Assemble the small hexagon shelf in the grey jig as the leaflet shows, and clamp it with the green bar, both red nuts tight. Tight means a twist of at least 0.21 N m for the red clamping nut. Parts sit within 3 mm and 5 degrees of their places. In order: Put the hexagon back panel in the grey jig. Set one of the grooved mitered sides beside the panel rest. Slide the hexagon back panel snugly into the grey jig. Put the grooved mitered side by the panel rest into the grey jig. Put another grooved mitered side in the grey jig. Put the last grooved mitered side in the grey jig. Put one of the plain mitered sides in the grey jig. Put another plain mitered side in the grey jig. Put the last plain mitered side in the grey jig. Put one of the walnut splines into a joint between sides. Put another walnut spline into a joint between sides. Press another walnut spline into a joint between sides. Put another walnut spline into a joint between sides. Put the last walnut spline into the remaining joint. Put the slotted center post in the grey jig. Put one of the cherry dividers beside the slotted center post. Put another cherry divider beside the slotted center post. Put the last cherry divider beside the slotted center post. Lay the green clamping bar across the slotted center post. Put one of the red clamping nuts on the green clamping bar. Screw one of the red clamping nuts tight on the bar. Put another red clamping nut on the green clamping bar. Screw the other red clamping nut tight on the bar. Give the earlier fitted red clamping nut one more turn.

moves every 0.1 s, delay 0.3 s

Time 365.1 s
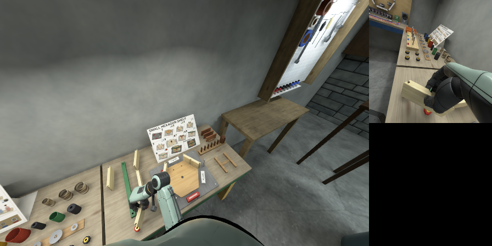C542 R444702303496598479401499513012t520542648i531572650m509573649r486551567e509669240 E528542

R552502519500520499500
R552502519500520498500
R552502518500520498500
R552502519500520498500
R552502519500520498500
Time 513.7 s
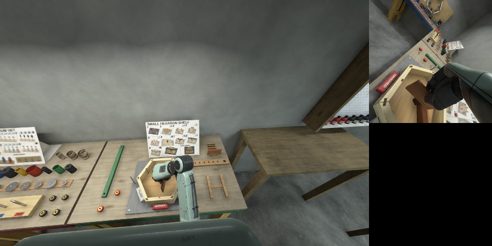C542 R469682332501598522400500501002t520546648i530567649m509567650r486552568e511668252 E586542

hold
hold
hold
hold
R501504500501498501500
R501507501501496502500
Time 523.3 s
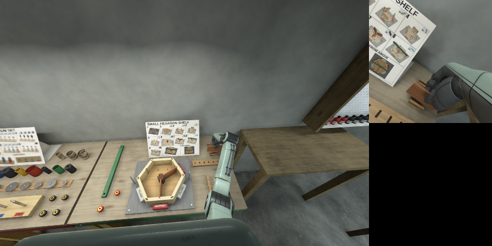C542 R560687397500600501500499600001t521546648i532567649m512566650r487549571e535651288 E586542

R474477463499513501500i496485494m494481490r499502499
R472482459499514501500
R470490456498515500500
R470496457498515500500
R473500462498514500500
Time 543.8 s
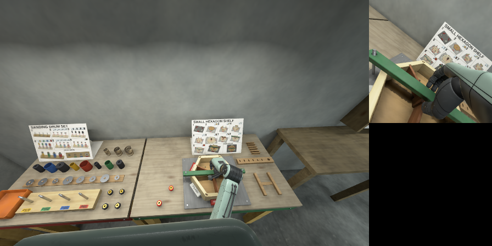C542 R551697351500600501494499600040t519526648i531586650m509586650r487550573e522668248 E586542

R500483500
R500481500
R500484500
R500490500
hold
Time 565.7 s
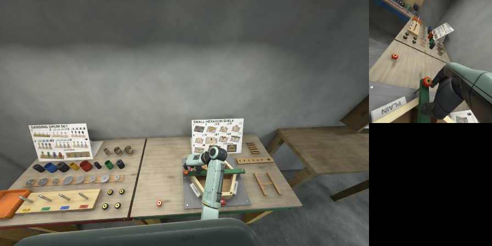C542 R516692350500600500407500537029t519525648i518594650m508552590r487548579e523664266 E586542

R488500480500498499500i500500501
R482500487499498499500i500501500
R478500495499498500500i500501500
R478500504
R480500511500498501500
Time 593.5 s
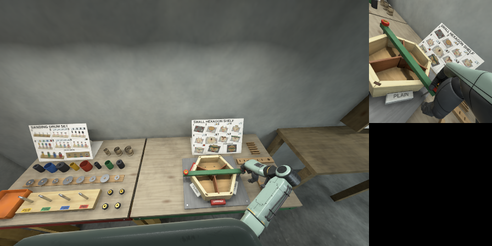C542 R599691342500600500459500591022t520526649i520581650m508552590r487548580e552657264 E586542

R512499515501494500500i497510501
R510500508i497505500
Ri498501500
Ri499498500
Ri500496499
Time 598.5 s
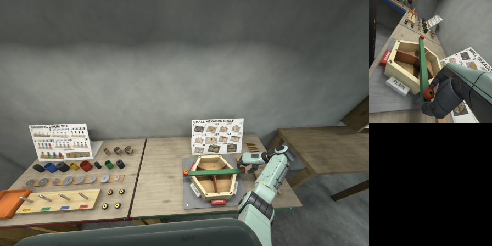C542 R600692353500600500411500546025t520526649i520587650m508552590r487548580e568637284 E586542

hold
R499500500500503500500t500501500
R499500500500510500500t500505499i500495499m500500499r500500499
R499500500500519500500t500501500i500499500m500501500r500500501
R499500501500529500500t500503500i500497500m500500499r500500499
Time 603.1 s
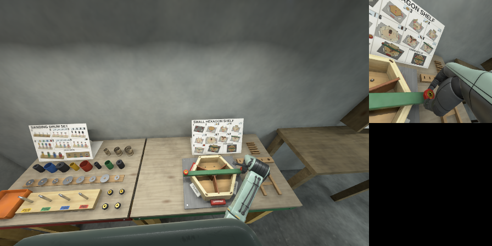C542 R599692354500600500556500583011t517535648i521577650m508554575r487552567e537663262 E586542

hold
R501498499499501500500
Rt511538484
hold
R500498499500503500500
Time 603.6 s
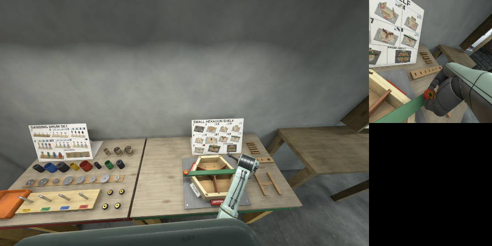C542 R599692353501600501580499560011t516535648i521577650m508554575r487552567e533663263 E586542

R500499499500515500500
R500499499500528500500
R500499499500535500500
R500499499500536500500
R500498498500525499500t513538484i506465484
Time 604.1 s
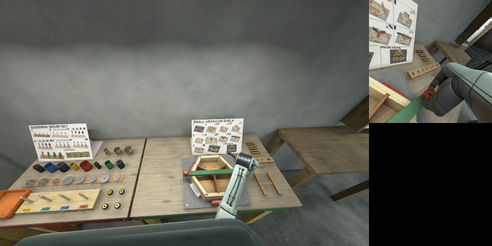C542 R599692354500600500589500546011t517535648i521577650m508554575r487552567e533663264 E586542

R500498498499511500500
R501498498499503500500
Rt516538484i506466485
R500498497500501500500
R500498498500510500500
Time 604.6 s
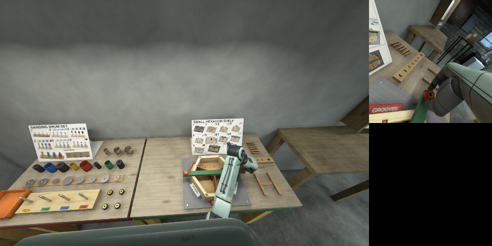C542 R599692354501600500600499505011t514535648i521576649m508554575r487552567e533659273 E586542

R500498498500520500500
R500498498500517500500
R500498498499508500500t517539483
hold
hold
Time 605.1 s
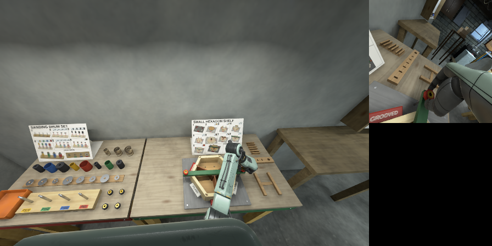C542 R599692353501600501599499486011t514535648i521576649m508554575r487552567e533657277 E586542

R500498498500512501500
R500498498500523501500
R500499498500527500500
R499499498500525500500t520539483
R499498497499516500500
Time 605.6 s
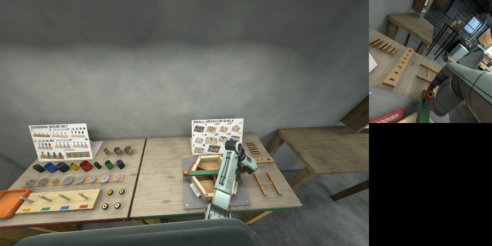C542 R599692354500600500595500469011t514535648i522576649m508554575r487552567e535655282 E586542

hold
R499498498500503501500t522540483i505467486
hold
Rt524540483
R500499499500500500500
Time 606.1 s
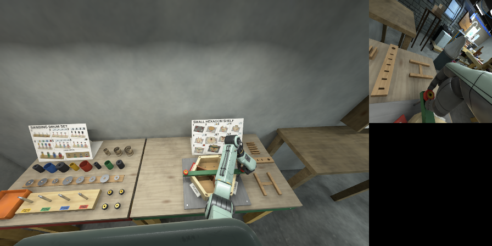C542 R599692353501600500586499449011t512535648i522576649m508554575r487552567e537651287 E586542

hold
hold
hold
R500500500500500500500
hold
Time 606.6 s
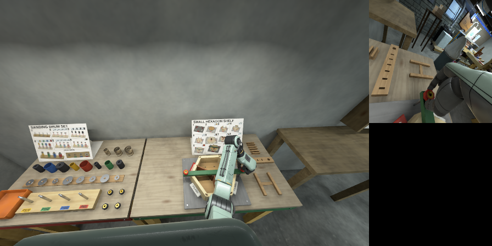C542 R599692354501600500586499450011t513535648i522576650m508554575r487552567e537651287 E586542

hold
hold
Rt521539484
Rt512519495i501484495
Rt501500500i500499500
Rt500499500i500501500
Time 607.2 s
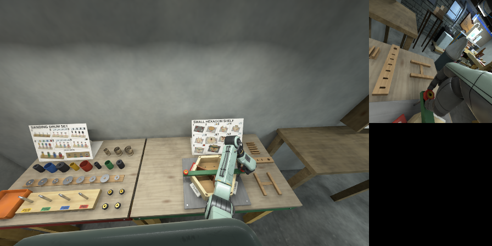C542 R599692354501600500587499451011t513535648i522576650m508554575r487552567e537651287 E586542

hold
Rt502500500i500501500
Rt502499500i500501500
Rt503495500i499505500m500500501r500499501
Rt506490500i498510499m500499506r500498506
Rt506492501i497510500m500497509r500496508
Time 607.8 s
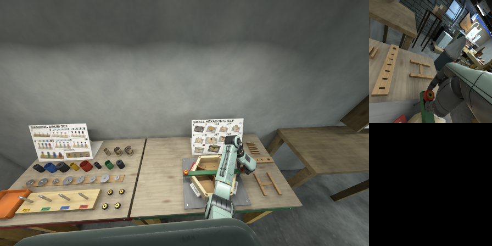C542 R599692354501600500587499450015t512533648i523579650m508554575r487552567e537651287 E586542

Rt504497501i498505500m500498509r500497508
Ri499500500m499500507r500499506
Rt501500500i500499500m499501505r500500504
R500497499500501500500t501499500i500501500r500500503
R500494499500503501500m500500502
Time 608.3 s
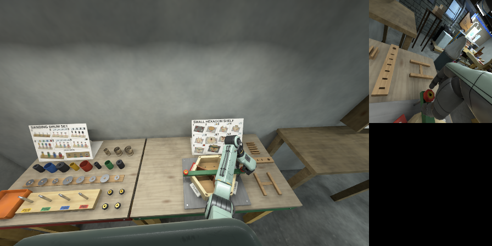C542 R599692354501600500586499450027t519524649i520588650m508552586r487548576e537651287 E586542

R500488499
R499480499t500499500
R496481499499497500500
R492487499499492500500
R486494499500486500500
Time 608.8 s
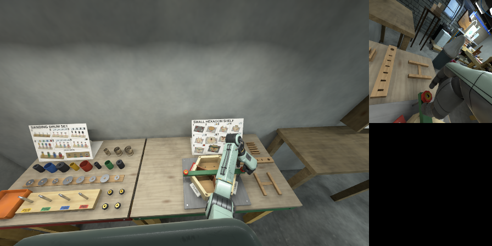C542 R599688353501600500585500447028t519524649i520589650m508552589r487548579e537650288 E586542

R480498499500479500500
R476500498500475500500
R475500498500473500500
R474500498500473500500
R474500499500473500500
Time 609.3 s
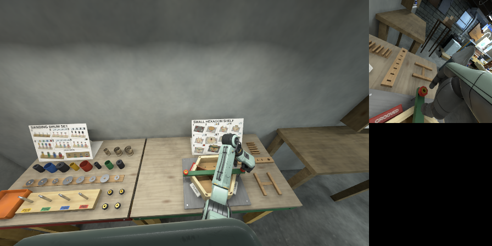C542 R590683353501600500597499477029t519523649i520590650m508552589r487548579e531656280 E586542

R475501499500473501500
R474501498500473501500
R474500498501473500500
R474500498501473501500
R474500498500473501500
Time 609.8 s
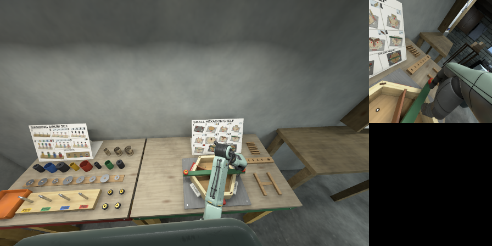C542 R577683352501600500597500524029t519523649i520590650m508552589r487548579e525663268 E586542

R475500498500473501500
R475500499500473501500
R475501499500473501500
R474501498500473501500
R474500499500473501500
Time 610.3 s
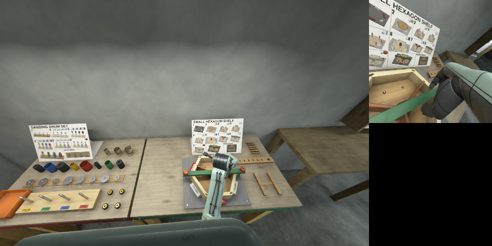C542 R561683351501600500568499574029t519523649i520590650m508552589r487548579e521667254 E586542

R475501499500473501500
R475501499500473501500
R475500498500473501500
R475500498500473502500
R474501499499473502500
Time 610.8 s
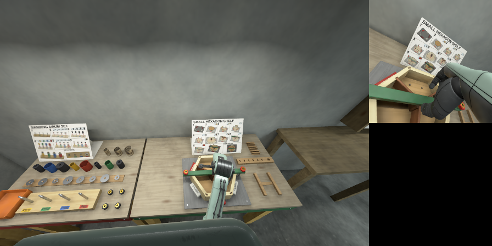C542 R548683351501600500526500596029t519523649i520590650m508552589r487548579e520668250 E586542

R474500499499472501500
R474500499500472501500
R474501499500473501500
R475501499499473501500
R475500499499473501500
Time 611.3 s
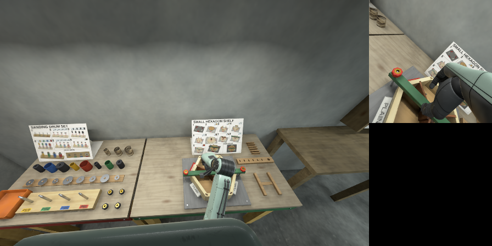C542 R534683350501600501473500596029t519523649i520590650m508552589r487548579e520668251 E586542

R474500499499473501500
R474500499499473501500
R475500499499473501500
R475501499499472501500
R476503499498474501500
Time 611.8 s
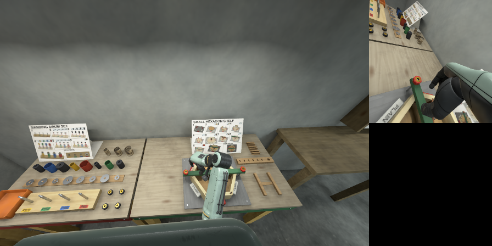C542 R517683349501600501425500566029t519523649i520590650m508552589r487548579e522666259 E586542

R478504499498477501500t500501500i500501500
R484505499499483500500t500502500i500497500
R490506499500490500500t500505500i500496500
R496505500500496501500t501513498i501488498m500500497r500501497
R499503500t500501500i500499500m500500501r500500501
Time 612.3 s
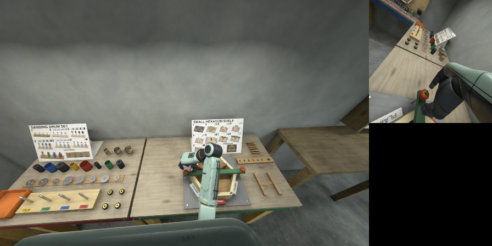C542 R505685348501600500404501526028t519524649i520590650m508552589r487548579e521663268 E586542

R500501500500500500500t500497500r500500501
hold
hold
hold
R500506500t500501500i499499500
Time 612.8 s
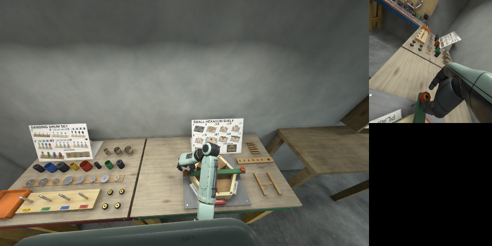C542 R504686349500600500403500522023t520527648i520586650m508552589r487548580e521663269 E586542

R500511500500499500500t500504500i500497500m500500499
R500512501t500501500i499500500m500501500
R500510501t500503500i500497500
R500506500t500499500i499500500
hold
Rt500498500i500501500
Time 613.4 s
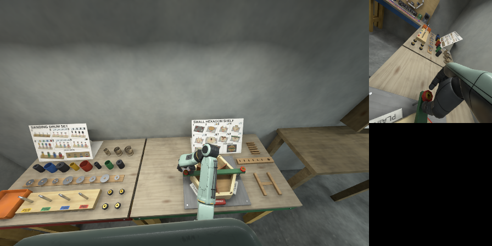C542 R504690349500600500402500522022t520528649i520585650m508552589r487548580e520663268 E586542

R500500500t500501500i500498500
Rt500504500i501495500
hold
Rt500504500i501495500
Rt500504500i500495500
hold
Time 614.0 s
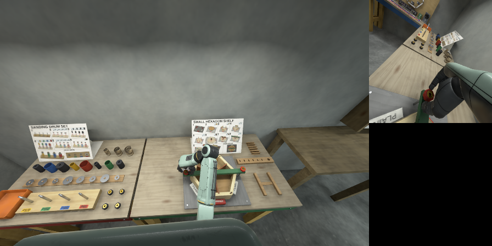C542 R504692349500600500402500522021t520528649i520584650m508553590r487548580e520663268 E586542

Rt499500500i500495500
Rt500507498i501493498m500500499r500500499
Rt502522494i504479493m500500496r500500497
Rt504535487i506466486r500500496
Rt504538485i506464484m500500496
Rt504538484i506463483m500500496r500500497
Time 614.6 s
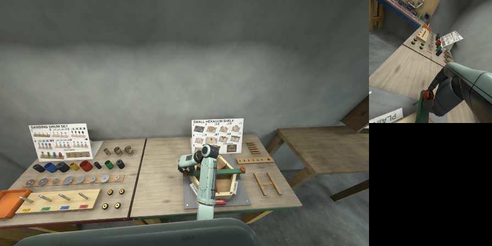C542 R504692349500600500402500522012t520534648i521577650m508553588r487548579e520663268 E586542

Rm500500496r500500497
Rm500500496r500500497
Rm500500496r500500497
R500499500500502500500r500501497
R500500500500515500500t505537485m500500497r500501497
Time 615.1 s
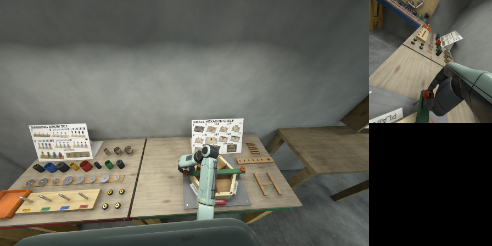C542 R504692349500600500402500522011t519535648i521577650m508553582r487548574e520663268 E586542

R500500500500529500500m500500497r500501497
R500499500500535500500
R500500501500534500500m500501498r500501498
R501499501501521500500t510537485r500502499
R501499501501507500500
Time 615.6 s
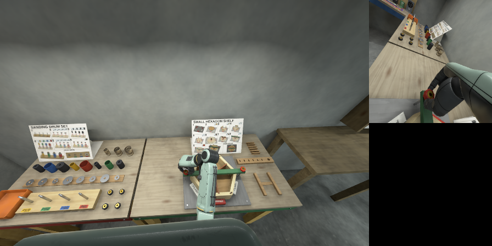C542 R504692349500600499413500549010t516535648i521577650m508553577r487550569e519665262 E586542

hold
hold
R500499501500516500500
R500500501500531499500
R500500500501535499500t510538484
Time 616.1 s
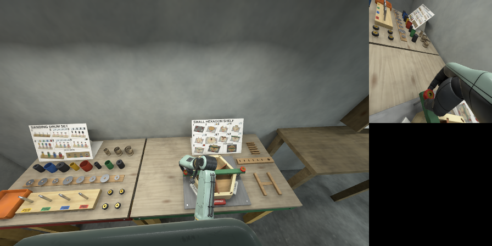C542 R504692349499600500428500570011t517535648i522577650m508554576r487552568e517668253 E586542

R500499500501533500500
R501499501501521500500
R501499501500508500500
hold
hold
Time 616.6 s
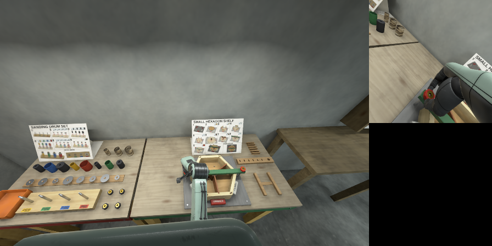C542 R504692349499600500475500597011t517535648i522576650m508554576r487552568e514669242 E586542

R501499500500512499500
R501499500500524499500t512538484i506464484
R500499500500527500500
R500500500500527500500
R501500500500528500500
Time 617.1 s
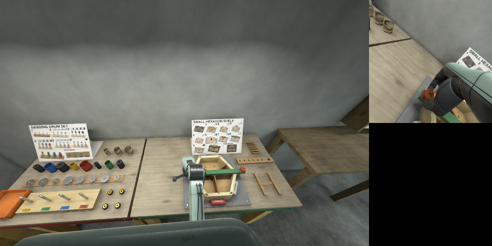C542 R504692349500600500489500599011t517535648i522576650m508554576r487552568e514669241 E586542

R501499500500526500500
R501499500500516499500
R501499500500506499500
Rt515539484i506465484
hold
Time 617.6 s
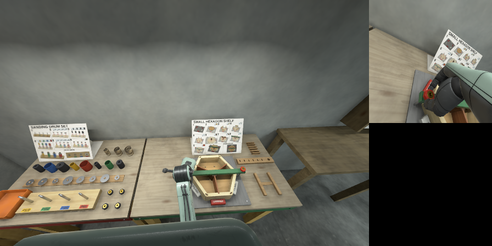C542 R504692349499600500537500593011t515535648i521576650m508554576r487552568e513669241 E586542

R501499500500502500500
R501499500500510500500
R501499500500518500500
R501499500499521500500
R501499500499521500500t517539483
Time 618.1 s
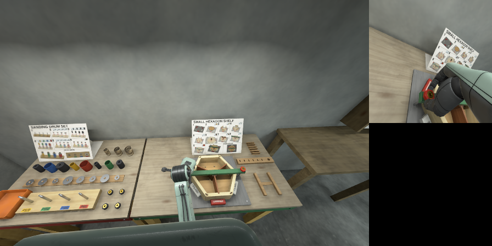C542 R504692349500600501543500590011t516535648i522576650m508554576r487552568e512669242 E586542

R501499499500514500500
Rt520539483
hold
hold
R500500500500500500500
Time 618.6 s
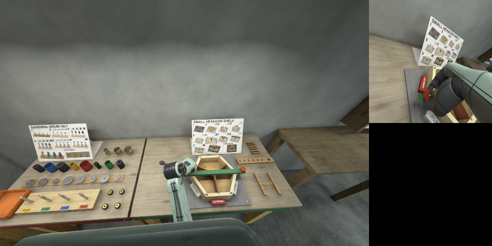C542 R504692349499600501565500576011t514535648i523576650m508554576r487552568e510669246 E586542

Rt521540483
hold
hold
Rt514525492i502478492
Rt502504499i500496499
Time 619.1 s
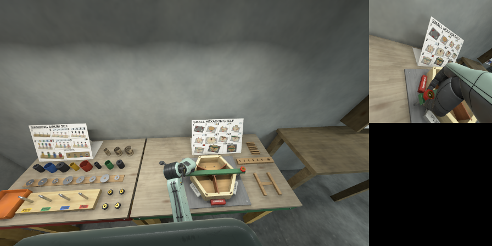C542 R504692349499600501564500577011t515535648i523576650m508554576r487552568e510669246 E586542

Rt500499500i500501500
hold
Rt502500500i500501500
R500500499t502500500
Rt502497500i500503500
Rt504492500i498509500m500499505r500498505
Rt505491500i497511499m500498509r500499506
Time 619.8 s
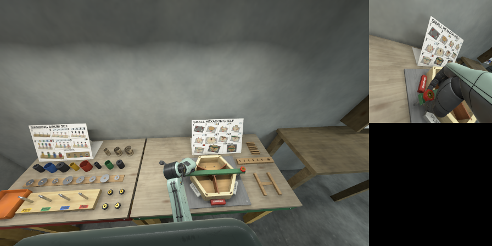C542 R504692349499600501565500576015t514532648i523579650m508554576r487552568e510669246 E586542

Rt504495501i497507500m500498509r500499506
Ri499501500m500500507r500499506
Rt501501500m500500505r500498505
R500495500500501500500t501497500i500502500m500500503r500499504
R501483501499501500500t500497500m500500502
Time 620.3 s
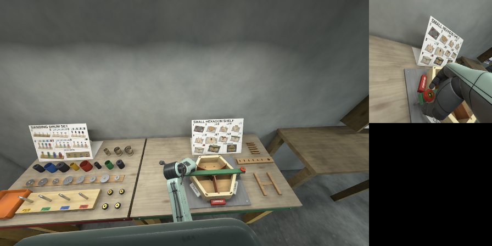C542 R504692349499600501565500576027t519524648i520589650m508552585r487550574e510669246 E586542

R501470504r500500501
R500460510t500499500r500500501
R499454515m500500501
R499453518
R499457517
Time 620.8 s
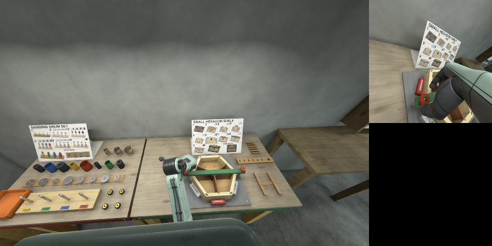C542 R504680351499600501566500575030t519522649i520591650m508552589r487549579e508667254 E586542

R500467513
R500479508
R500491503
hold
hold
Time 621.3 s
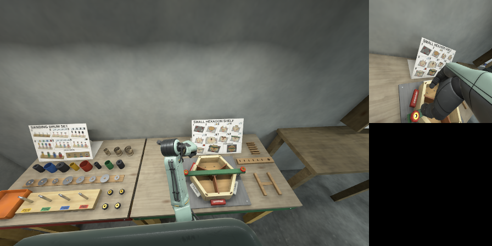C542 R504661358499600500566500575030t519522649i520591650m508552590r487549580e504662270 E586542

hold
hold
hold
hold
hold
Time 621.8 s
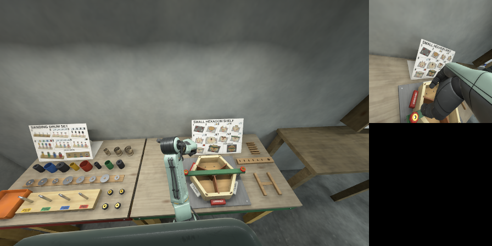C542 R504659359499600500566500575030t519522649i520591650m508552590r487549580e503661273 E586542

hold
hold
hold
hold
hold
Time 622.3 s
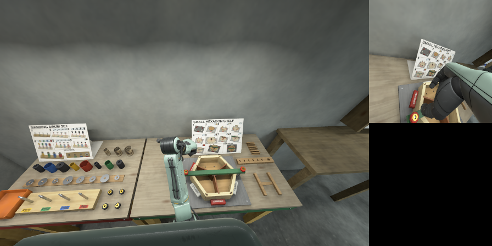C542 R504659359500600500566500575030t519522649i520591650m508552590r487549580e503661273 E586542

done
